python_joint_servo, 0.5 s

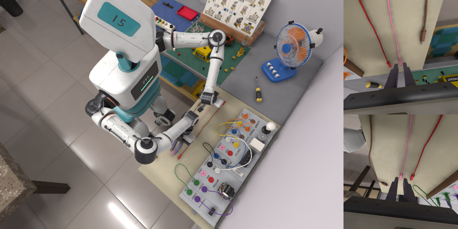R joints 98 10 -118 95 -85 98 -1, 396 -162 38, -7 -57 -82, 99 -12 0, 18. L joints 97 29 -118 104 -104 97 -22, 447 271 37, 7 57 -82, -99 12 0, 18. Torso joints 327. Base. Camera 564 -332 1096, -26 31 -91, 84 54 -6
right.servo_j([1.708, 0.173, -2.059, 1.663, -1.478, 1.712, -0.018])
right.gripper.move(0.018)
left.servo_j([1.691, 0.514, -2.052, 1.807, -1.809, 1.699, -0.390])
left.gripper.move(0.018)
torso.move(0.327)
base.move(0.000, 0.000, 0.000)

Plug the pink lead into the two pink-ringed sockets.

right.servo_j([1.673, 0.171, -2.082, 1.652, -1.509, 1.684, -0.012])
left.servo_j([1.654, 0.512, -2.072, 1.788, -1.844, 1.668, -0.384])
